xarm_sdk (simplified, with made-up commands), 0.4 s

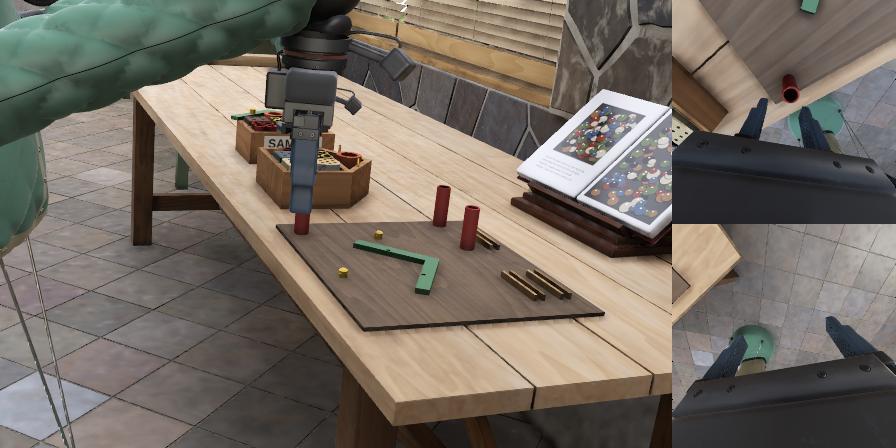R 639 -541 1075, 0 0 -100, 0 -100 0, 110. L 616 183 908, 0 0 -100, -42 -91 0, 44. Camera 661 -1408 1310, 2 95 -30, 100 1 9
right.set_servo_cartesian([639.1, -540.9, 1075.4, 180.0, 0.1, 0.0])
right.set_gripper_position(850)
left.set_servo_cartesian([616.5, 182.6, 908.2, -180.0, 0.1, -24.9])
left.set_gripper_position(343)

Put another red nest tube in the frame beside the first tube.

right.set_servo_cartesian([638.5, -540.6, 1076.0, 179.9, 0.1, 0.0])
left.set_servo_cartesian([618.1, 171.8, 905.4, -180.1, 0.0, -24.9])
